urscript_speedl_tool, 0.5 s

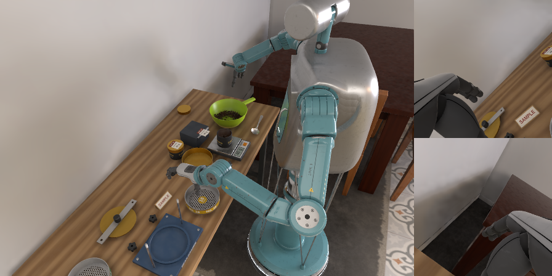R 127 940 1618, -19 98 9, 44 0 90, 96, tips 15 -12 123, 21 102 125, 4 106 125. L -131 829 713, -25 95 16, 81 30 -51, 96, tips 15 12 123, 21 -106 124, 4 -106 125. Base. Camera 1076, -4 65 76, 100 6 0

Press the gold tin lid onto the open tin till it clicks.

speedl(in_tool([0.001, 0.000, 0.000, 0.00, 0.00, 0.00]), a=5) # right
rq_move(0) # right
set_thumb([0.000, 0.000, 0.000]) # right
set_index([0.000, 0.000, 0.000]) # right
set_middle([0.000, 0.000, 0.000]) # right
speedl(in_tool([0.000, 0.000, 0.000, 0.00, 0.00, 0.00]), a=5) # left
rq_move(0) # left
set_thumb([0.000, 0.000, 0.000]) # left
set_index([0.000, 0.000, 0.000]) # left
set_middle([0.000, 0.000, 0.000]) # left
set_base([0.027, -0.083, 0.409])
